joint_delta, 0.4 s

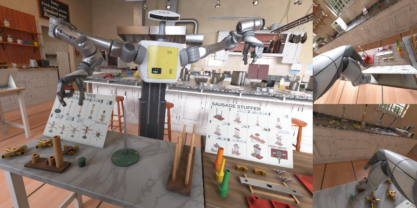R joints 41 104 -52 128 -133 71 -53, 492 -487 297, 36 9 -93, 39 -92 7, 25, tips 14 22 134, 16 79 135, 7 47 80, -10 44 71. L joints 93 121 -75 122 -79 65 -155, 429 420 503, 0 0 -100, -100 0 0, 18, tips 15 -26 133, 17 -73 135, 7 -47 80, -11 -43 71. Torso joints 794. Base. Camera 1129 -313 471, -93 26 -27, 26 97 6

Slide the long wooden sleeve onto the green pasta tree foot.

R414431453443383533744501t500499500i500501500m500500500r500500500 L499501500501498499501506t499503501i499495501m500500501r500500501 B500500500
